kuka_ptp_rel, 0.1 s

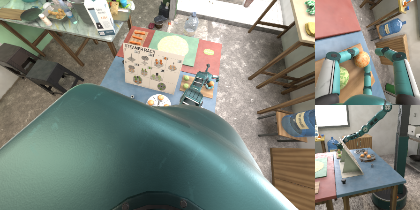R joints -7 41 31 -10 -27 109, 715 -38 46, 50 -64 -58, -50 -76 41, 48, tips 0 -33 153, 26 15 153, -29 17 153. Torso joints 725. Base. Head 37 70. Camera 73 33 793, 28 21 -94, 61 -80 0

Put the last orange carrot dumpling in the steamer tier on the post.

PTP_REL {A1 -0.02, A2 -0.19, A3 0.43, A4 0.02, A5 -0.22, A6 -0.02}
GRIP(37.2)
SET_thumb({thumb_x 0.0, thumb_y 2.6, thumb_z -1.0})
SET_index({index_x -3.3, index_y -2.3, index_z -1.6})
SET_middle({middle_x 3.0, middle_y -2.0, middle_z -0.9})
